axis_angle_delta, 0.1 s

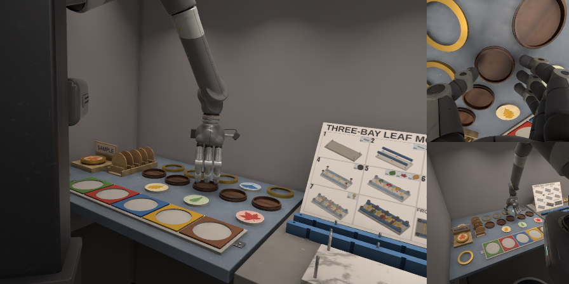R 376 -468 56, 0 0 -100, -96 27 0, 71, tips 0 -48 176, 30 46 178, 0 46 178, -30 46 178. Base. Camera -583 -176 358, 94 -30 -19, -29 -95 7

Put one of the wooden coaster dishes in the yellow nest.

position: 0.2 0.0 -0.2; rotation: -0.32 -0.52 -0.79 0.1; gripper: 7.1; thumb: 0.0 0.0 0.0; index: 0.0 0.0 0.0; middle: 0.0 0.0 0.0; ring: 0.0 0.0 0.0
base: 0.0 0.0 0.0
